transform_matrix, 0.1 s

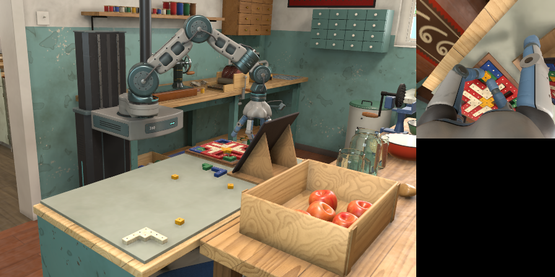R 492 243 65, 1 0 -100, 2 -100 0, 13, tips 0 -16 157, 105 0 153, 0 16 157, -105 0 152. Base. Camera 1306 -1052 507, -61 74 -28, 77 64 3
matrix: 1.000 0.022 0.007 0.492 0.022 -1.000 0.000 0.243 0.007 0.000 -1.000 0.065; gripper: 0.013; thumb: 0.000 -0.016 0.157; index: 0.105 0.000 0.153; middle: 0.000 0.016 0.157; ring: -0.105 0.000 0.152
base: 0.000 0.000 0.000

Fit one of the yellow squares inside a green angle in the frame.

matrix: 1.000 0.022 0.001 0.450 0.022 -1.000 -0.003 0.207 0.000 0.003 -1.000 0.067; gripper: 0.000; thumb: 0.000 -0.011 0.154; middle: 0.000 0.007 0.153; ring: -0.104 0.000 0.153
